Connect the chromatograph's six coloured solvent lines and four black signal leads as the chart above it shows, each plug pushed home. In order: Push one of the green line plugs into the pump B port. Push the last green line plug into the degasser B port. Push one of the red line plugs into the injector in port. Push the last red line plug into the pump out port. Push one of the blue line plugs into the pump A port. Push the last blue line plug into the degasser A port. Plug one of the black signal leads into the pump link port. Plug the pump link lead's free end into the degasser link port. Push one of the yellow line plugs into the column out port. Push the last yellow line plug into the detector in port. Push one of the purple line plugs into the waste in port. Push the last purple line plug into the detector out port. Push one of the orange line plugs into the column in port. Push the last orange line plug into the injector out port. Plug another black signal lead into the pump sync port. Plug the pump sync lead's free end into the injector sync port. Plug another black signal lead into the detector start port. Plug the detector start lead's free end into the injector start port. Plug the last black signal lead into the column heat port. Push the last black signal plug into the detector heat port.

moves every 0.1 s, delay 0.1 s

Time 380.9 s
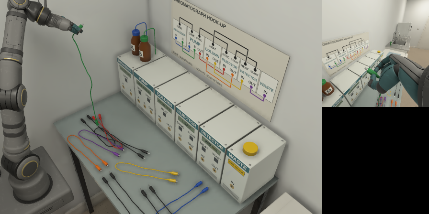C543 R426654519547571553575500433002t515529590i515548592m506538552e380673451

R536500451494504499500
R536500450492507498500
R536500451491511498500
R537501449490513498500
R540502444492515499500
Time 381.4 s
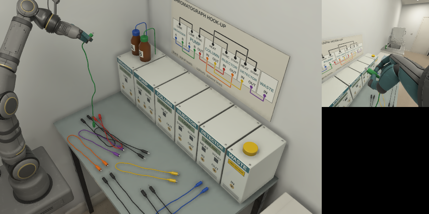C543 R440654501554574541568491427002t515529590i515548592m506538552e375672441

R541502441493515500500
R537503446495514501500
R531503454497511501500
R526502461498510501500
R525502463499509502500
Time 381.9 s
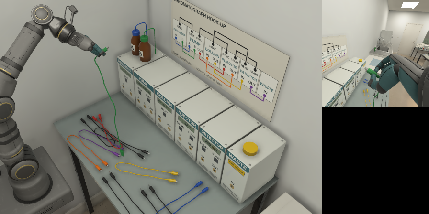C543 R454655481559576527555486418002t515529590i515548592m506538552e373671438

R530504457499510502500
R536507450500511503500
R539510444500512504500
R539514444501512506500
R537520448502510508500
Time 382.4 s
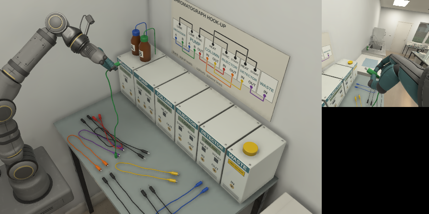C543 R467658463558579518543488411002t515529590i515548592m506538552e376671438

R535529454503508511500
R532541463503505513500
R529550471503503514500
R525548483502500511500
R521539493502499508500
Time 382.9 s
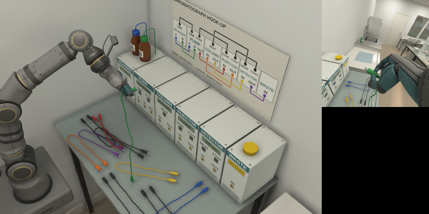C543 R479673449546587517538498408002t515529590i515548592m506538552e381672438

R515526506502498504500
R509517516502497501500
R504514527503493500500
R501515536504489499500
R498517545505486500500
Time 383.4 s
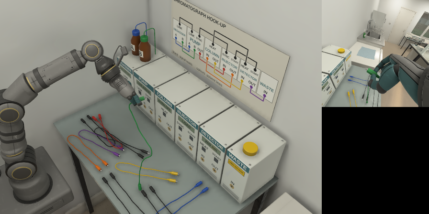C543 R482681455543588523544502410002t515529590i515548592m506538552e383672439

R496520553506484501500
R495523559505484502500
R494526564505486503500
R492531567503487503500
R489535567502489504500
